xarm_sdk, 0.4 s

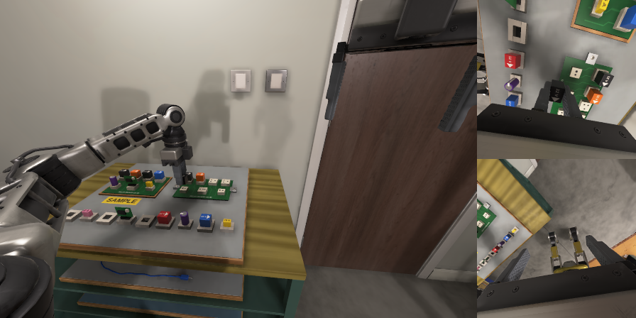R 403 15 368, 0 0 -100, 0 -100 0, 110. L 410 474 114, 0 -1 -100, 88 48 -1, 23. Base. Camera 117 51 405, 76 50 -42, 55 -83 0
right.set_servo_cartesian([402.9, 15.2, 368.1, 180.0, -0.1, 0.0])
right.set_gripper_position(850)
left.set_servo_cartesian([409.7, 473.9, 113.6, -179.4, 0.4, 118.5])
left.set_gripper_position(177)
base.move(0.0, 0.0, 0.0)

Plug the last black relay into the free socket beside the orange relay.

right.set_servo_cartesian([403.0, 15.1, 368.0, 180.0, 0.0, 0.0])
left.set_servo_cartesian([509.1, 461.7, 106.7, -180.0, 0.3, 118.5])
left.set_gripper_position(0)
